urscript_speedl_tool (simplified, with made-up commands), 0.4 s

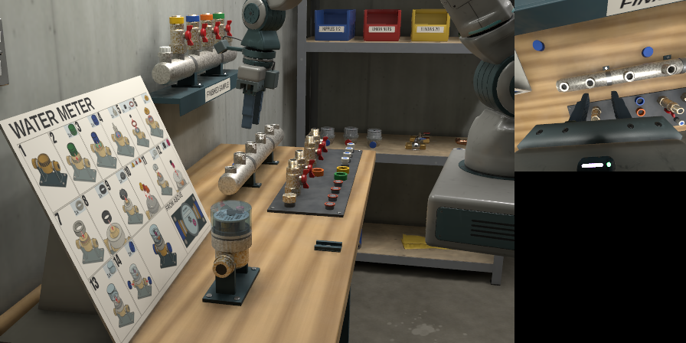R -16 251 1293, -13 99 4, 31 0 95, 40. Camera 401, 0 27 96, 100 1 0

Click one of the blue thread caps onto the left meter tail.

speedl(in_tool([0.086, 0.243, 0.061, 0.07, 0.06, -0.34]), a=5)
rq_move(162)
